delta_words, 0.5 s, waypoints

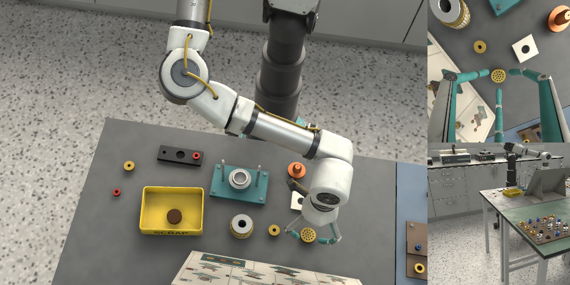R 230 1244 436, 0 100 0, 94 0 34, 54, tips 0 -33 199, 29 16 199, -29 17 200. Base. Camera 2065, -1 87 49, 100 1 0

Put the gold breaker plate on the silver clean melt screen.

R left 1 down 24 near 1 tipaway 0 open 1t500500500i500500500m500500500 B500500500
